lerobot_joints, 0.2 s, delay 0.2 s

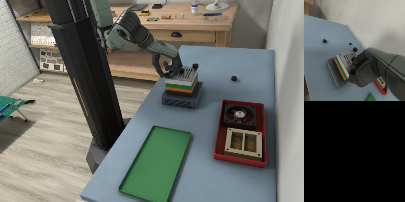R joints 33 2 117 36 -104 -59, 471 -111 152, 0 0 -100, 78 63 0, 18, tips 20 37 148, 31 75 150, 8 75 150, -13 49 79. Torso joints 757. Camera 876 -818 623, -46 66 -60, 86 50 -12
{"j1.pos": 33.4, "j2.pos": 2.3, "j3.pos": 117.3, "j4.pos": 36.1, "j5.pos": -103.9, "j6.pos": -58.5, "grip.pos": 16, "thumb_x.pos": 20.1, "thumb_y.pos": 37.3, "thumb_z.pos": 148.4, "index_x.pos": 30.9, "index_y.pos": 74.7, "index_z.pos": 149.5, "middle_x.pos": 8.2, "middle_y.pos": 74.8, "middle_z.pos": 149.6, "ring_x.pos": -13.3, "ring_y.pos": 48.6, "ring_z.pos": 79.1, "t1.pos": 756.8}

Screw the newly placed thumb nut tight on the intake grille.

{"j1.pos": 32.9, "j2.pos": 0.1, "j3.pos": 119.9, "j4.pos": 33.4, "j5.pos": -100.3, "j6.pos": -52.3, "grip.pos": 0, "thumb_x.pos": 22.1, "thumb_y.pos": 64.9, "thumb_z.pos": 139.0, "index_x.pos": 28.5, "index_y.pos": 61.1, "index_z.pos": 145.4, "middle_x.pos": 7.7, "middle_y.pos": 61.4, "middle_z.pos": 143.3, "ring_x.pos": -13.3, "ring_y.pos": 48.7, "ring_z.pos": 73.1, "t1.pos": 756.9}
